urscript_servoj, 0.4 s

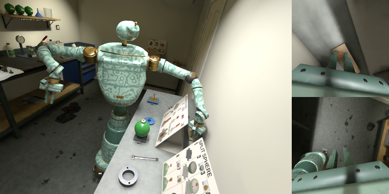R joints 59 94 -69 135 -144 89 11, 335 -424 222, 29 -18 -94, 12 -97 22, 19. L joints 78 70 -121 67 -89 55 -79, 366 584 22, 0 0 -100, -84 -54 0, 19. Torso joints 466. Base. Camera 1117 62 733, -88 13 -47, 7 99 14
servoj([1.0377, 1.6408, -1.2111, 2.3609, -2.5053, 1.5597, 0.1994]) # right
rq_move(211) # right
servoj([1.3637, 1.2293, -2.1178, 1.1758, -1.5570, 0.9598, -1.3848]) # left
rq_move(211) # left
set_torso([0.466])
set_base([0.000, 0.000, 0.0000])

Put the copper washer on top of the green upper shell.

servoj([1.0377, 1.6435, -1.2115, 2.3620, -2.5038, 1.5570, 0.1998]) # right
servoj([1.4150, 1.2649, -2.1228, 1.2259, -1.6073, 0.9996, -1.3692]) # left
rq_move(255) # left
set_base([0.000, 0.000, -0.0006])
